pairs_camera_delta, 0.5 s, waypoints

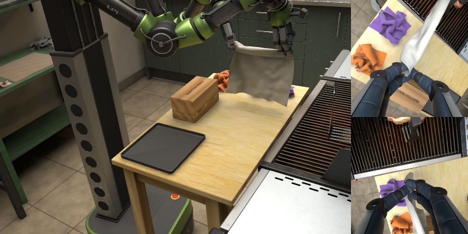R 362 -218 1198, 27 88 40, -64 47 -61, 0, tips 0 -6 144, 12 1 145, -12 2 146. L 197 -249 1285, 34 88 33, -6 37 -93, 0, tips 0 3 145, 12 -5 146, -12 -2 146. Base. Camera 687, -11 -85 -51

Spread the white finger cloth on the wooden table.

R: position x=-11 y=+72 z=+9 rotation rx=+1.3 ry=-3.7 rz=+1.1 thumb thumb_x=+0 thumb_y=+30 thumb_z=-20 index index_x=+0 index_y=-22 index_z=-14 middle middle_x=+0 middle_y=-25 middle_z=-15 | L: position x=-11 y=+72 z=+8 rotation rx=+1.7 ry=-2.7 rz=+4.2 thumb thumb_x=+0 thumb_y=-33 thumb_z=-25 index index_x=+0 index_y=+26 index_z=-16 middle middle_x=+0 middle_y=+26 middle_z=-17 | base forward=+0 left=+0 turn_left=+0.0
